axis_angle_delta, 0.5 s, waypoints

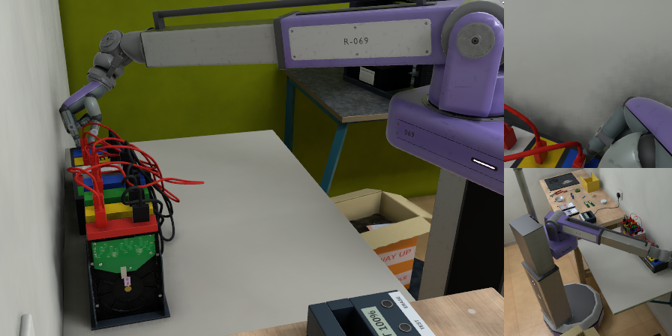R 537 -602 104, 10 51 -85, 96 -26 -5, 0, tips 17 36 122, 16 60 122, 7 33 70, -8 29 64, -17 31 56. Base. Camera 914 566 604, -52 -74 -43, -82 57 2

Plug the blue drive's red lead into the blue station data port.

position: 0.0 0.1 -0.5; rotation: -0.07 0.02 1.00 0.7; gripper: 0.0; thumb: 0.0 2.7 -1.3; index: 0.5 -2.6 -0.9; middle: 0.0 0.0 0.1; ring: -0.1 0.0 -0.2; little: 0.1 0.0 0.2
base: 0.0 0.0 0.0
